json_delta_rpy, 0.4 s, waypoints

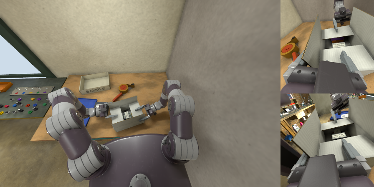R 352 -39 114, -22 94 -28, 98 22 -4, 94. L 421 154 135, 22 -90 -37, -94 -10 -32, 94. Base. Camera 16 -10 868, 60 -8 -80, -13 -99 0

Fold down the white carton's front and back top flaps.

{"right": {"position": {"x": 1.7, "y": -0.4, "z": -2.6}, "rotation": {"roll": 0.0, "pitch": 0.0, "yaw": 0.3}}, "left": {"position": {"x": -8.8, "y": -3.4, "z": 6.8}, "rotation": {"roll": 3.8, "pitch": -12.6, "yaw": -5.5}, "grip": 0.86}, "base": {"forward": 0.1, "left": 0.1, "turn_left": 0.0}}
